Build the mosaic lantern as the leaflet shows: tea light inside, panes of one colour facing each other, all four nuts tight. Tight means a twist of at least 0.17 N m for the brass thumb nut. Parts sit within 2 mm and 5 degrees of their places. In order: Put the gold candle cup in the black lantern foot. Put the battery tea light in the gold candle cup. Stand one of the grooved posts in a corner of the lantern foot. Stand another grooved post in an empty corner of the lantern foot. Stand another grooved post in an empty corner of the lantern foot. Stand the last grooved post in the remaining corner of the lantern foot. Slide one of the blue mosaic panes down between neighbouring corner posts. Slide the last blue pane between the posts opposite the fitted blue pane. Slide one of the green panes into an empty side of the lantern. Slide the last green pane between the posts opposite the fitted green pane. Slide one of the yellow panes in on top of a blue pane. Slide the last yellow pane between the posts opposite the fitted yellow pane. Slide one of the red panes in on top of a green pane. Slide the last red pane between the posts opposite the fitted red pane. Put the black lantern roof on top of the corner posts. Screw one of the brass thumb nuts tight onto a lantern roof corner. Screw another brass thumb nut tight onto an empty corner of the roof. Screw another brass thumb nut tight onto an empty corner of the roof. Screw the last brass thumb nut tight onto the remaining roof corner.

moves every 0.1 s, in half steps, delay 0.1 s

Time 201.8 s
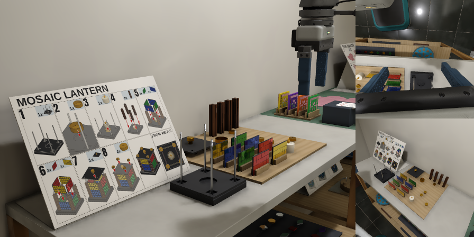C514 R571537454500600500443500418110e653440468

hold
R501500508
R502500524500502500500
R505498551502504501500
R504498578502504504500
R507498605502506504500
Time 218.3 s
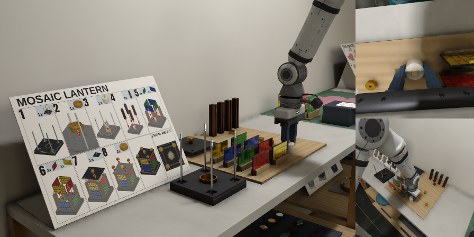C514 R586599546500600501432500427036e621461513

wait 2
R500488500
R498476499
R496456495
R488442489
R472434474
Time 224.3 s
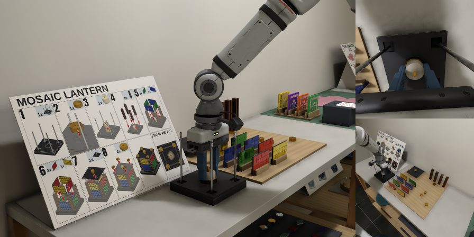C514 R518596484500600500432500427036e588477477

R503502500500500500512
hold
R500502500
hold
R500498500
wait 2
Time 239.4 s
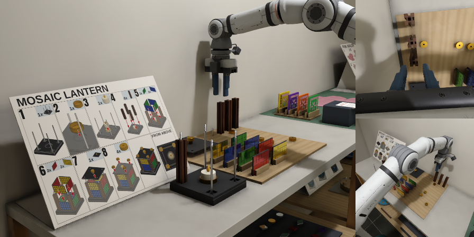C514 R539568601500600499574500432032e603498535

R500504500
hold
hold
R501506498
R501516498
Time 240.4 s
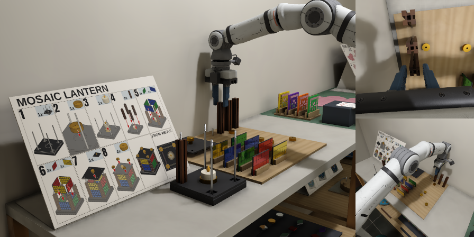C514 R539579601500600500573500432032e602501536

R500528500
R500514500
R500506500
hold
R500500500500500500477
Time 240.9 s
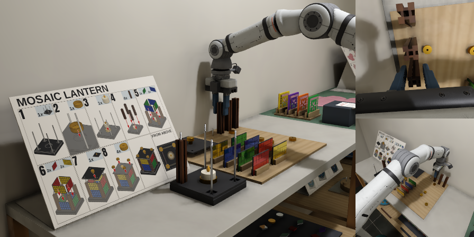C514 R539584601500600500573500432032e601503537

hold
hold
hold
hold
hold
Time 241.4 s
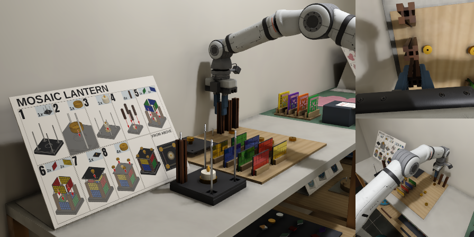C514 R539584601500600500573500432019e601503537

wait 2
R501488498
R501474498
R500452500
R500434497
R498422486
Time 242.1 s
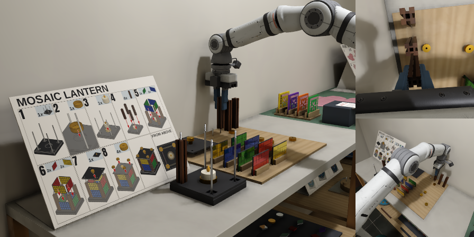C514 R539575601500600500573500432019e602499536

R494420468
R487430440
R482444417
R479458394
R475468379
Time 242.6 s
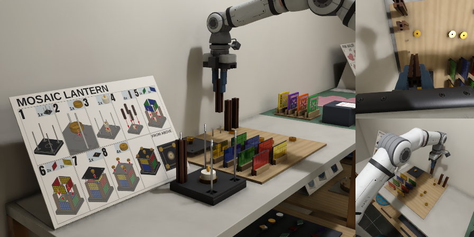C514 R535559584500600500573500431019e604483524

R474472374
R475472372
R474470374
R474472374
R474472374
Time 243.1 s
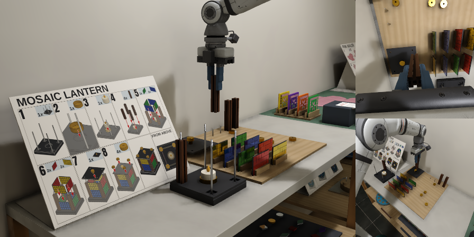C514 R528552551500600500573500431019e605469506

R474472374
R473472373
R474472374
R476474375
R477478380
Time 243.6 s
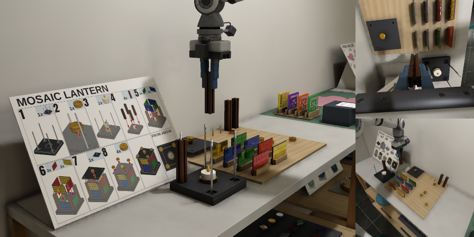C514 R522546522500600500573500431019e606463493

R480488400
R484498424498498499500
R490506453
R494508475
hold
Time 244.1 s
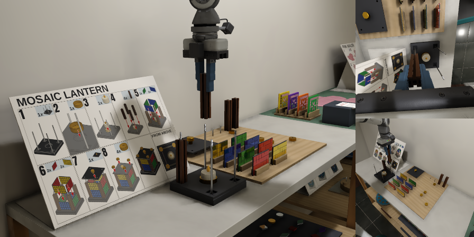C514 R518545501501600500573499432019e605462482

hold
hold
R500500500
hold
R500506500
R501512498
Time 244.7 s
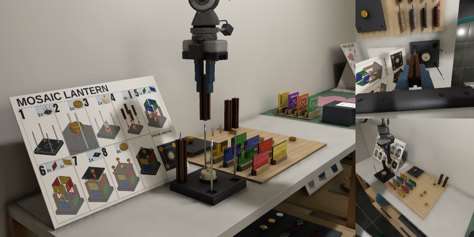C514 R518545501501600500573499432019e604462482

R501516498499500502500
R500516500
R500512500
R500508500
R500504500
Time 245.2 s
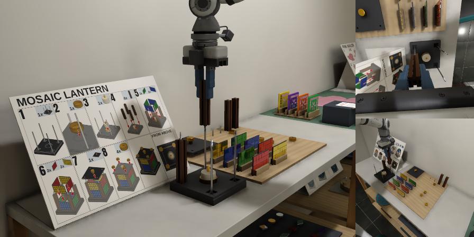C514 R517549500500600499573500432019e604462483

hold
hold
hold
R500514500
R500532500
R500556500
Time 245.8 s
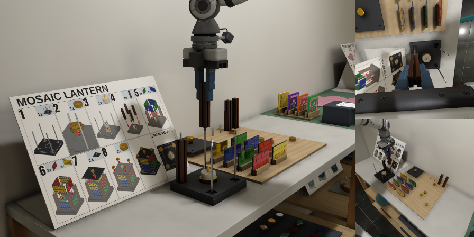C514 R517551500500600499573500432019e604463483

R501572498
R500588500
R500586500
R500580500
R500574500
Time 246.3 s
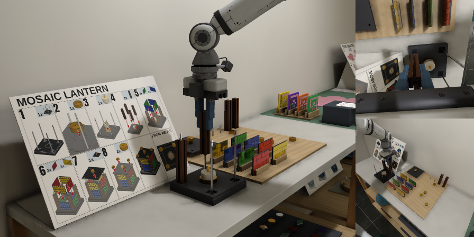C514 R517573500500600499573499432019e596469484

R500556500
R501538498
R501520498
R500510500
R500504500
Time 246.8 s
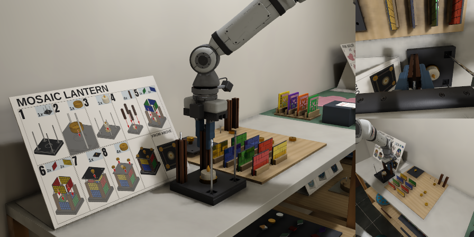C514 R517582500500600499573500432019e593473485

hold
hold
R500502500500500500515
R500502500500500500513
hold
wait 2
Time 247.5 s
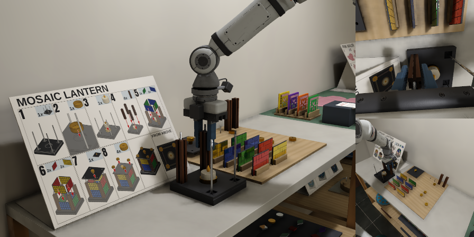C514 R517583500500600499573500432032e593473485

hold
R500498500
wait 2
R500488500
R500474500
R500452500
R502436501
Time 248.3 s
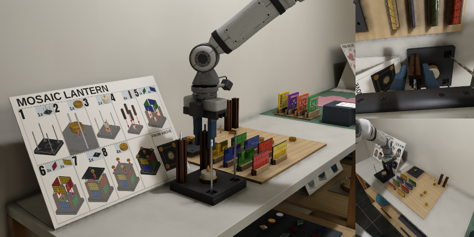C514 R517579500500600499573500432032e595471484

R505428514
R509428532
R514444558
R522464581
R528484603
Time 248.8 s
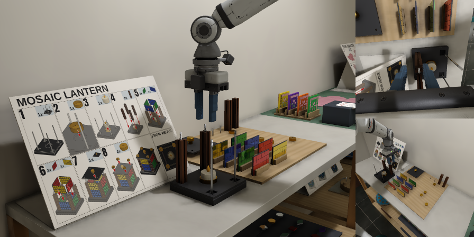C514 R520563509500600499573500432032e601466488

R532494618
R533502627
R535502628
R535502628503500500500
R535500628
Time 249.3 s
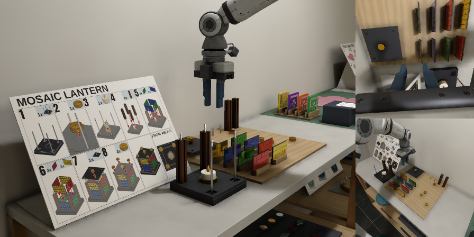C514 R528562540500600499573499432032e604468503

R534502625
R534502625
R534500625
R533500627
R533502627
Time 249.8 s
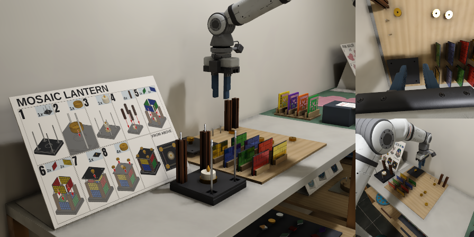C514 R537562573500600499573500432032e606477520

R534504625
R532506618
R529512609
R523520587
R518526563
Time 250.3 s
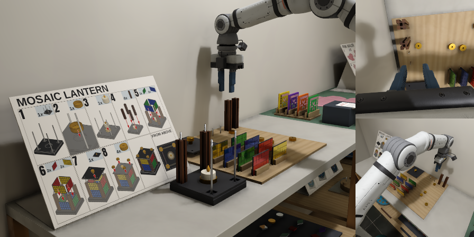C514 R545564604500600499573500432032e607494537

R509524534
R505518514
R500510503
hold
hold
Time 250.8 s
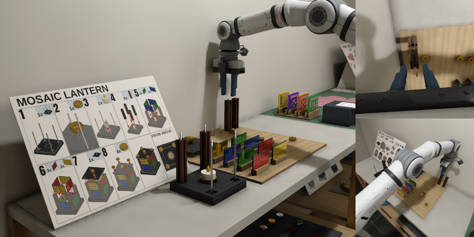C514 R547569610500600500573500432032e607500540

hold
R500506497
R500516500
R500532500
R500544500500502500500
R500550497
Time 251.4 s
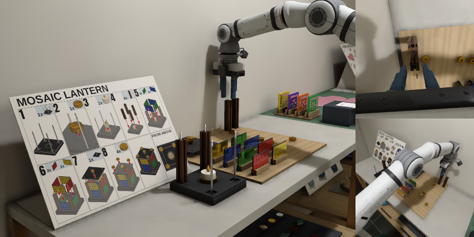C514 R547573610500600500573500432032e606501540

R498550499
R500540500
R500528500
R501514498
R501506498
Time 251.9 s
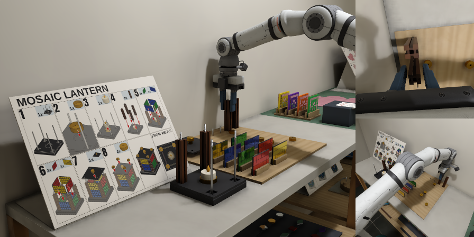C514 R547584610500600500573500431032e605504541

hold
hold
R500500500500500500477
hold
hold
hold
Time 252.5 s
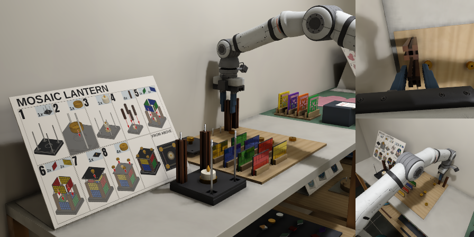C514 R547584610500600500573500431022e605504541

hold
hold
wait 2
R500488500
R500472500
R500450500
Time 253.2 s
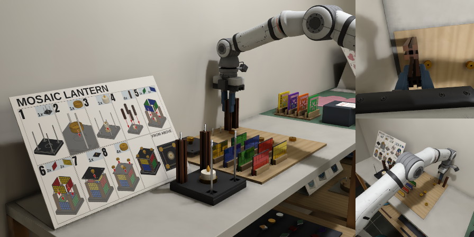C514 R547582610500600500573500431019e606503541

R502432497
R500422483
R499422464
R498436436
R497452410
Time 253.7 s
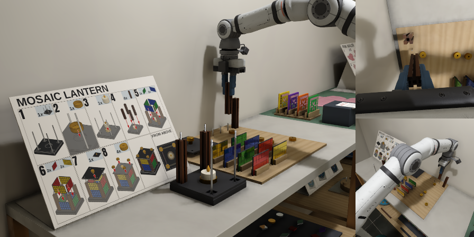C514 R547565605499600500573501431019e607495537

R496466388
R495474372
R496480368
R496480368
R495480366
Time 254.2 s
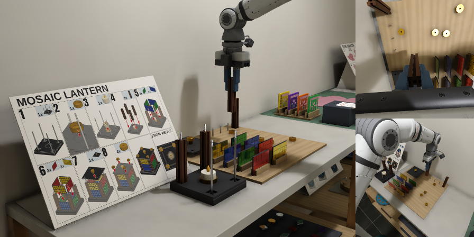C514 R545557571500600501573501431019e613468515

R495480366
R495480366
R493480368
R485480369
R477480370498498499500
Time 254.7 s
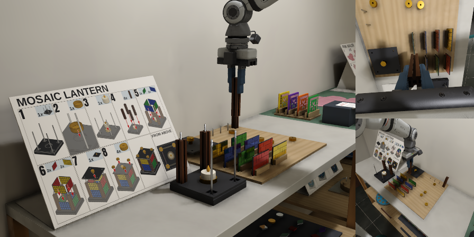C514 R543553536500600501573501431019e618456496

R467480373
R460478376
R455478377
R453480375
R453480375
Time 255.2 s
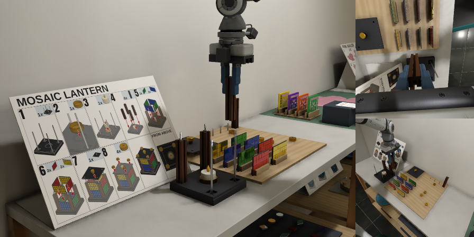C514 R533547503500600500573500432019e616454482

R453480375
R454482378
R456486382
R462494400497500500500
R470500423
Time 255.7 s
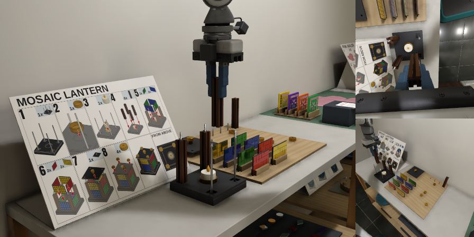C514 R522543475501600500573500432019e611456473

R482508454
R491510476
hold
hold
R500500500
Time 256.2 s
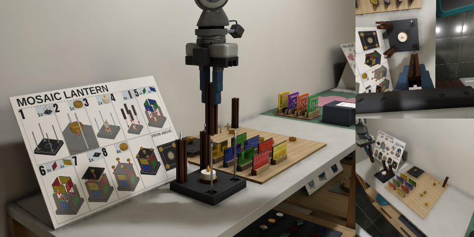C514 R519545466500600499573499432019e607459468

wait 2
R503506500
R503512500
R500516500502500501500
R500516500
R500514500
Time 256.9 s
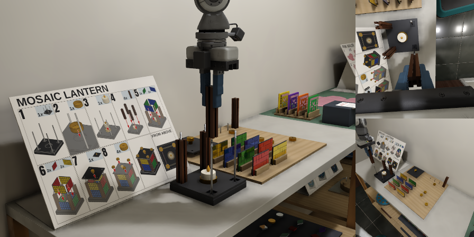C514 R519548466500600500573500432019e606459468

R502510501
hold
hold
hold
hold
R500512500
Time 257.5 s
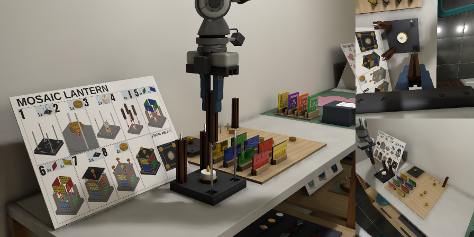C514 R519549466500600500573500432019e606460468

R501530498
R500556500
R500574500
R500586500
R500584500
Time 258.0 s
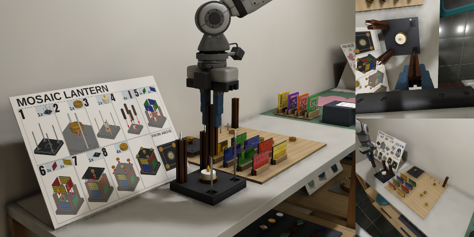C514 R519562466500600500573500432019e601464468

R501582498
R500574500
R500556500
R500536500
R503520500
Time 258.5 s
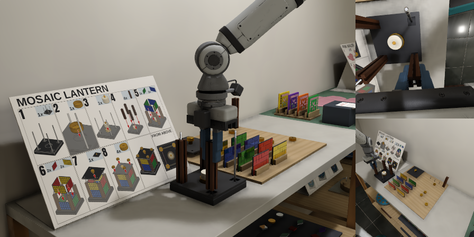C514 R519581466500600500573500432019e595470468

R501512498
hold
hold
R501504498500500500515
R501504498500500500513
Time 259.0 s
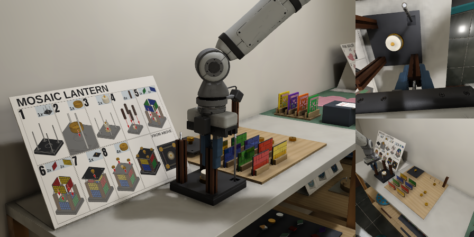C514 R519582466500600500573500432019e594470468

hold
hold
hold
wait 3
R500488500
R500474500
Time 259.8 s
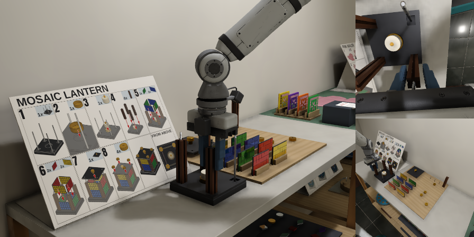C514 R519583466500600500573500432032e594470468

R500450500
R502434504
R506426515
R513428532
R521444558
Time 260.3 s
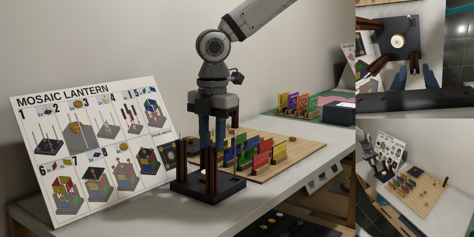C514 R520568468500600500573500432032e601463469

R532464584
R542484604
R548496616
R551500623
R550500624
